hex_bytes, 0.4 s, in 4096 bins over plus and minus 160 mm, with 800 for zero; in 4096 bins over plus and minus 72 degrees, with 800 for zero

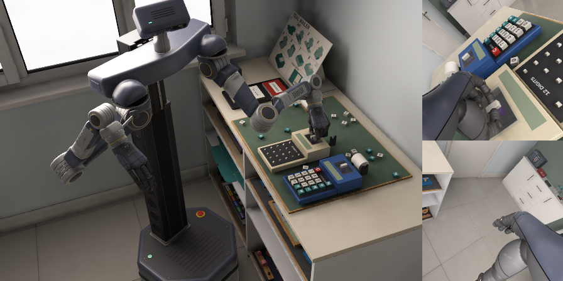R -307 1086 1196, 0 100 0, 74 -1 -67, 96, tips 15 -12 123, 21 106 124, 4 106 125, -13 107 122, -28 104 102. L 347 1337 1660, -2 100 -3, -23 2 97, 2, tips 19 -34 107, 20 -56 109, 6 -45 63, -10 -43 56, -22 -42 51. Base. Camera 1406, -4 62 78, 100 7 0

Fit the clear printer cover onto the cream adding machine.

8027FC7FE8008008000008008008008008008008008008008008008008008008008078017B6800800800F008018AF8537F274885A800800800800800800800800800800800800
